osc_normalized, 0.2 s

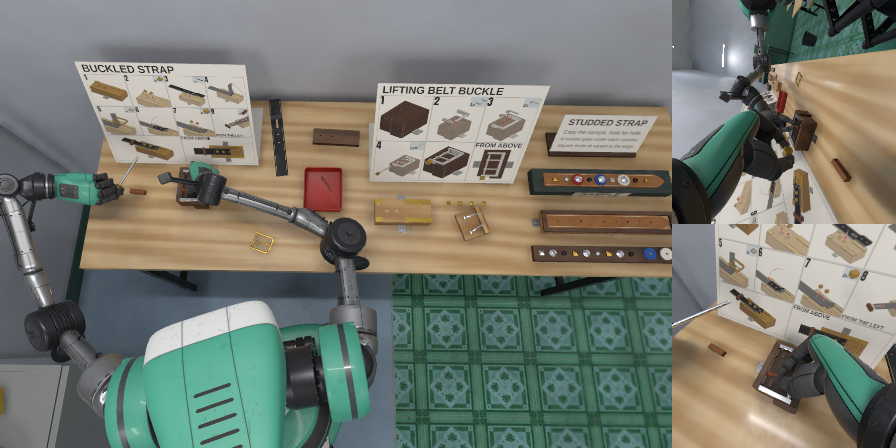R 602 132 63, -9 51 -85, 98 -9 -16, 0, tips 15 40 125, 16 55 126, 7 44 67, -10 40 60, -21 40 54. L 602 301 132, 45 -43 -78, 51 84 -17, 3, tips 15 -35 124, 16 -60 124, 6 -45 62, -10 -43 56, -22 -42 51. Base. Camera 121 -187 1149, 28 -5 -96, -16 -99 1

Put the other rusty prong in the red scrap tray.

[0.003, 0.000, 0.041, 0.000, 0.000, 0.000, 1.00, 0.000, 0.000, 0.000, 0.000, 0.000, 0.000, 0.000, 0.000, 0.000, -0.006, 0.004, -0.004, 0.000, 0.000, 0.000, 0.000, 0.000, 0.000, 0.000, 0.000, 0.000, 1.00, 0.000, 0.000, 0.000, 0.000, 0.000, 0.000, 0.000, 0.000, 0.000, 0.000, 0.000, 0.000, 0.000, 0.000, 0.000, 0.000, 0.000, 0.000]
